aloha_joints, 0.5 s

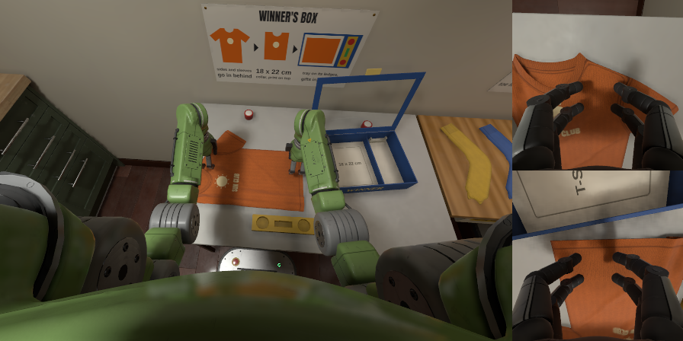R joints -10 -13 62 49 139 120 -30, 495 -124 46, 0 0 -100, -100 1 0, 44, tips 18 -31 146, 18 30 146, -18 30 146, -18 -30 146. L joints 3 -10 51 61 136 126 -48, 496 222 45, 0 0 -100, 100 -1 0, 44, tips 19 30 146, 18 -29 146, -18 -29 146, -18 29 146. Torso joints 757. Base. Camera 95 5 782, 44 3 -90, 7 -100 0
[0.058, -0.176, 0.885, 1.059, 2.367, 2.198, -0.840, 0.35, 0.019, 0.030, 0.146, 0.018, -0.029, 0.146, -0.018, -0.029, 0.146, -0.018, 0.029, 0.146, -0.175, -0.232, 1.081, 0.848, 2.430, 2.090, -0.531, 0.35, 0.018, -0.031, 0.146, 0.018, 0.030, 0.146, -0.018, 0.030, 0.146, -0.018, -0.030, 0.146, 0.757, 0.000, 0.000, 0.000]

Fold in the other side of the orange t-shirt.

[0.059, -0.160, 0.806, 1.072, 2.416, 2.116, -0.792, 0.37, 0.019, 0.032, 0.147, 0.018, -0.032, 0.146, -0.018, -0.031, 0.146, -0.018, 0.031, 0.147, -0.177, -0.233, 1.042, 0.830, 2.479, 2.000, -0.480, 0.37, 0.018, -0.031, 0.146, 0.018, 0.031, 0.146, -0.018, 0.031, 0.146, -0.018, -0.031, 0.146, 0.756, 0.000, 0.000, 0.000]
